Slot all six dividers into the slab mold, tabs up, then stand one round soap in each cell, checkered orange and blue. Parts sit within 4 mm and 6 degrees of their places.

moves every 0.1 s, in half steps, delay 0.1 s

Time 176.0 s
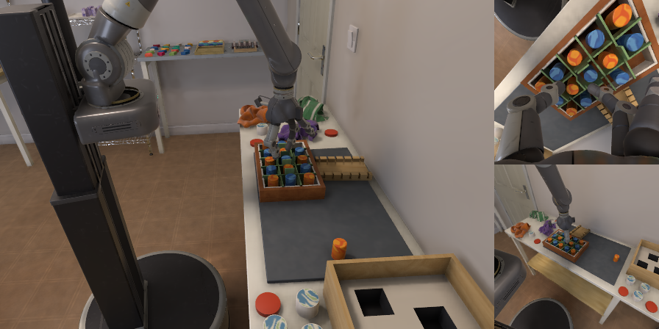C532 R531631470500600501566499575042t500466676i530625657m500531678r470625657e475480465

R530500402497498500500
R531500403497498500500
R531500403500498500500
R531500400500498500500
R530500399
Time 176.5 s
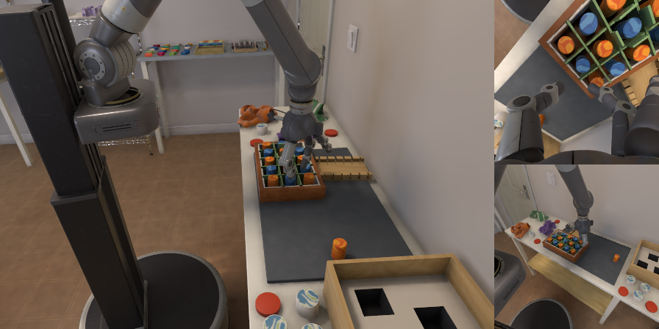C532 R539631442500600500564500577042t500466676i530625657m500531678r470625657e478485450

R531498400499498498500
R530500402499496498500
R530500402
R531500400500498500500
R531500400
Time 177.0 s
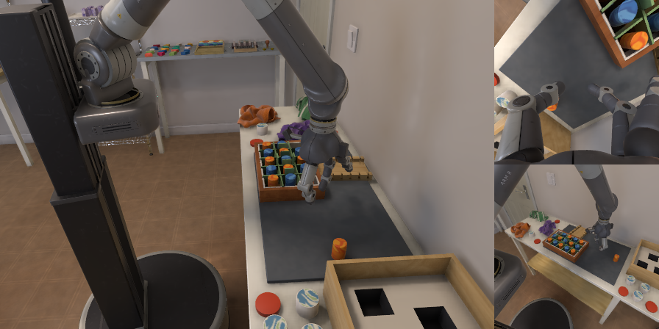C532 R548631415500600500562500578042t500466676i530625657m500531678r470625657e480492435

R530502402499498498500
R531506403
R528516416
R519530441
R509532469
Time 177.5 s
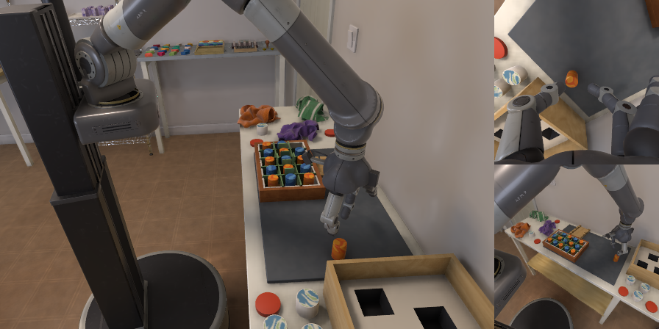C532 R555635391500600501562499579042t500466676i530625657m500531678r470625657e484505423

R503516488
hold
hold
R500500503500498500500
hold
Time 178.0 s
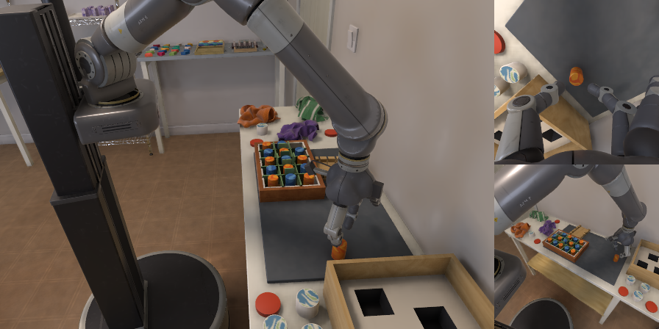C532 R556637389501600500561500579042t500466676i530625657m500531678r470625657e485507422

hold
R498522501
R497542500
R500542500
R500526500t500504500m500495500
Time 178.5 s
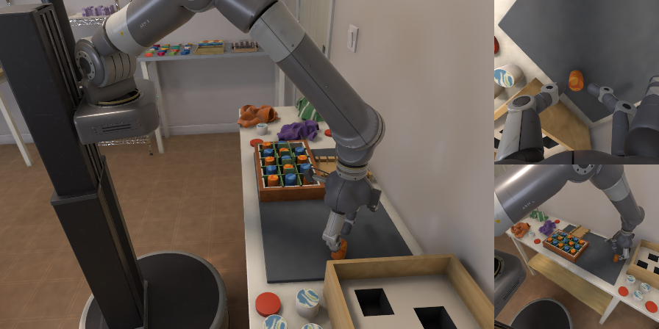C532 R556644389500600500561500579042t500466676i530625657m500531678r470625657e487511421

R498514501t500510500
Rm500495500
R502502499t500505500m500495500
Rt500499500m500499500
Rt500502499i500499501m500495498r500499501
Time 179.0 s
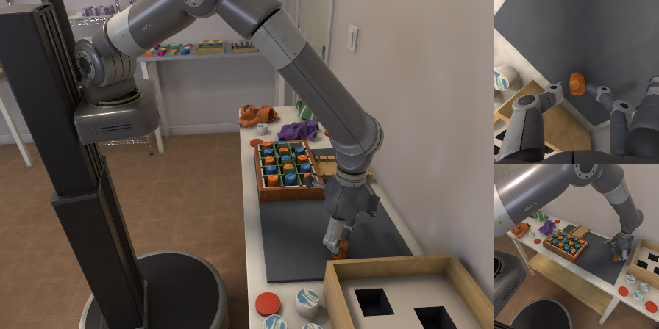C532 R556646389501600500561500579030t500473676i530625657m500526679r470625657e487512421

Rt500505498i500495504m500491497r500495504
R498496501t500508497i500493506m500488496r500493506
R498478501t500508498i500493506r500493506
R500456500i500492506r500492506
R500428500i500492506r500492506
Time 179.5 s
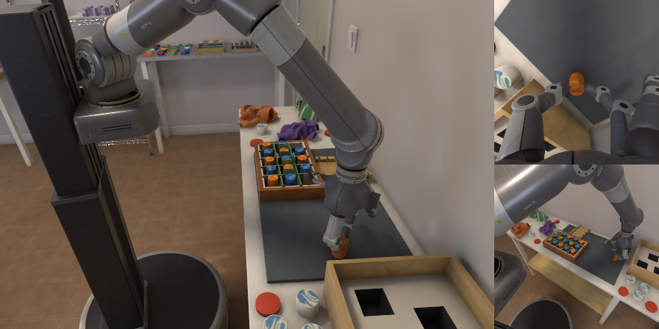C532 R556641389501600500561500579027t500474675i530617664m500525678r470617664e486509422

R497414510i500492506r500492506
R496424542i500492505r500492505
R495446575i500492505r500492505
R494472596500498503500
R493492602i500494504r500493504
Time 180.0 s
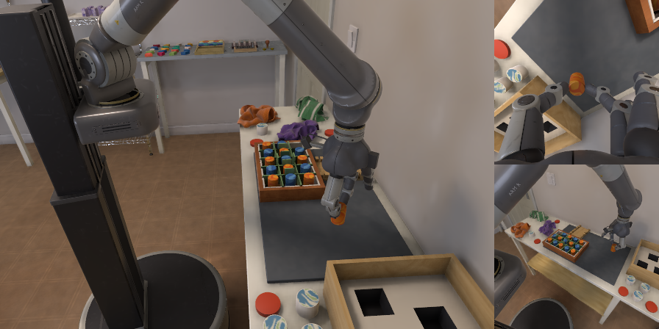C532 R554624404501600500560500580027t500474675i530605672m500525678r470605671e480494431

R492500605500498500500
R491500606500498500500
R491500606501496502500i500500499r500497501
R492500605
R492500605i500501499r500497501
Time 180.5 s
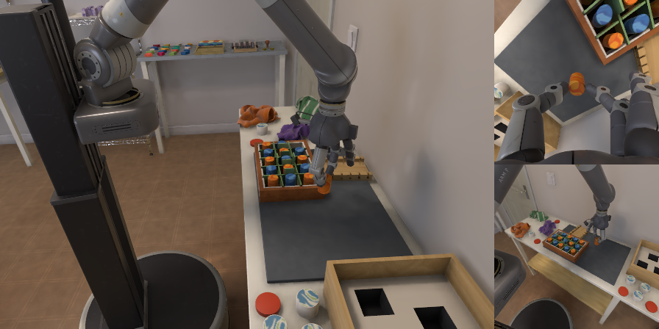C532 R552624433500600500559500581027t500474675i530601674m500525678r470598675e480488445

R491500606500498500500i500496502r500496501
R491500606500496500500
R492500605
R492500605503498500500
R492500605503496500500i500498501
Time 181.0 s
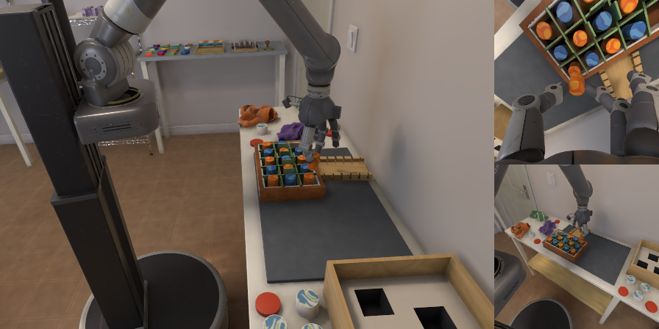C532 R550624463500600500557500582027t500474675i530597676m500525678r470594676e480485459

R491500606
R491500606500498500500
R492500605500498500500
R492498605500498500500
R491500603500498500500
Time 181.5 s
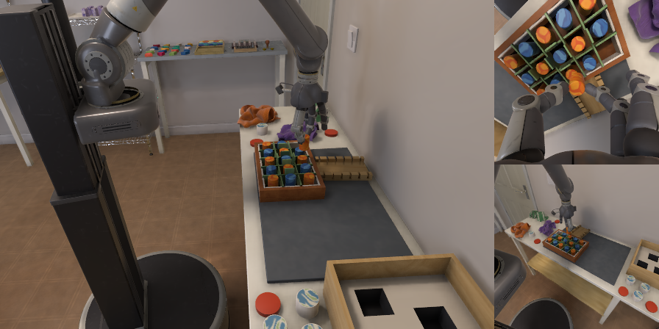C532 R547624492500600500555500584027t500474675i530596676m500525678r470594676e480485473

R492502598
R493508579502498499500
R496512555e503512535
R498508528
hold
